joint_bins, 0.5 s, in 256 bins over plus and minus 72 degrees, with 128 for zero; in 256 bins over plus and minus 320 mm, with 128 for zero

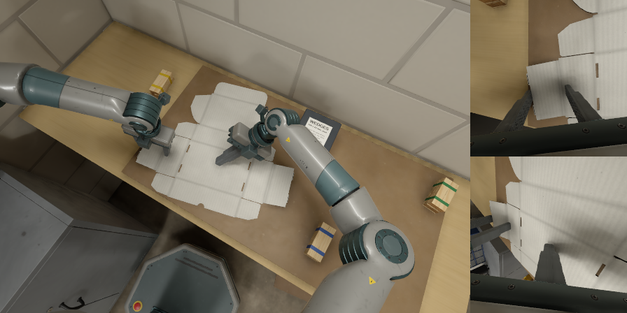R joints 74 29 -85 82 -63 72 -147, 580 -22 33, -35 57 -74, 6 -78 -62, 0. L joints 91 33 -104 111 -96 91 -97, 542 193 41, -1 24 -97, 8 -97 -24, 73. Torso joints 756. Base. Camera 354 -176 764, 33 15 -93, 37 -93 -1

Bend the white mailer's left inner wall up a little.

128 128 128 128 128 128 128 0 129 117 123 122 130 140 133 119 128 128 128 128
